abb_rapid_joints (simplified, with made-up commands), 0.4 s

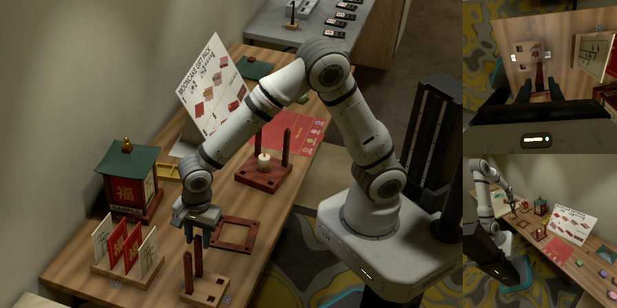R joints 18 24 112 0 44 128, 516 -149 155, 0 0 -100, 56 -83 0, 34. Torso joints 513. Base. Camera 1015 732 1242, -44 -65 -62, -83 56 1
MoveAbsJ [18.1,23.8,112.3,0.0,44.0,127.7], v10, fine, tool0;
g_MoveTo 34.3;
Set_torso [513.1];
Set_base [0.0,0.0,0.0];

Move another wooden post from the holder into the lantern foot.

MoveAbsJ [18.1,25.9,113.2,0.0,40.9,127.7], v60, fine, tool0;
Set_base [-0.1,0.0,0.0];
